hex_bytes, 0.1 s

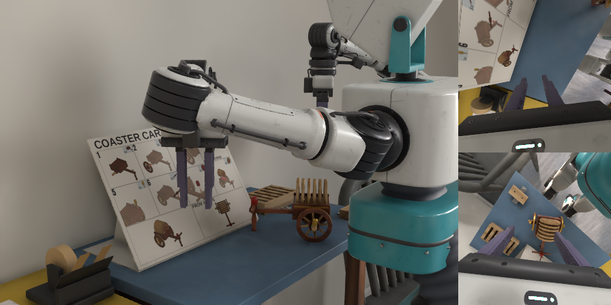R 226 271 1387, -1 100 0, -14 0 -99, 104. L -70 344 1122, 0 100 0, 99 0 -15, 40. Camera 492, 0 21 98, 100 1 0

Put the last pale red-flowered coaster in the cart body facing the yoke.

done
